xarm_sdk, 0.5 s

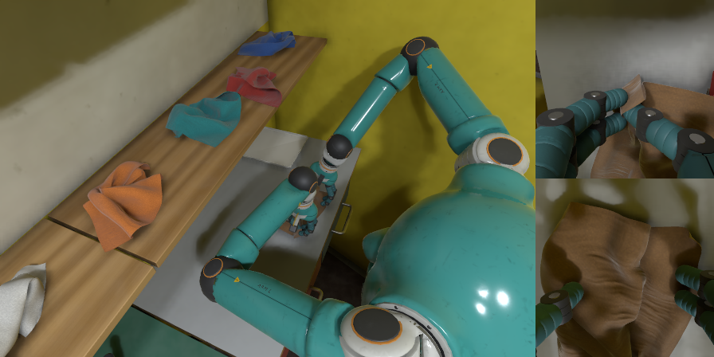R 459 -173 852, 31 11 -95, -91 -26 -32, 77, tips 0 -44 146, 12 49 145, -12 50 146. L 398 -36 855, 8 -7 -99, 96 29 6, 0, tips 0 7 146, 12 -6 147, -12 -5 147. Base. Camera 50 418 1659, 50 -49 -71, -75 -66 -7
right.set_servo_cartesian([459.0, -173.1, 851.9, -161.0, 1.0, -73.5])
right.set_gripper_position(518)
right.move_thumb(0.0, -44.0, 145.5)
right.move_index(11.5, 49.5, 145.5)
right.move_middle(-11.5, 50.4, 145.6)
left.set_servo_cartesian([398.0, -35.9, 855.4, 176.7, 5.1, 106.6])
left.set_gripper_position(0)
left.move_thumb(0.0, 7.2, 146.3)
left.move_index(11.5, -5.7, 147.5)
left.move_middle(-11.5, -5.4, 147.0)
base.move(0.0, 0.0, 0.0)

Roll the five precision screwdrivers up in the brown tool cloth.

right.set_servo_cartesian([464.3, -173.1, 845.3, -165.1, 1.0, -73.5])
right.set_gripper_position(407)
right.move_thumb(0.0, -34.5, 144.5)
right.move_index(11.5, 40.4, 146.1)
right.move_middle(-11.5, 41.2, 146.4)
left.set_servo_cartesian([398.6, -36.2, 856.0, 176.6, 5.1, 106.6])
left.set_gripper_position(3)
left.move_thumb(0.0, -2.3, 141.9)
left.move_index(11.5, 1.3, 144.7)
left.move_middle(-11.5, 1.5, 144.1)
base.move(0.1, 0.0, 0.0)
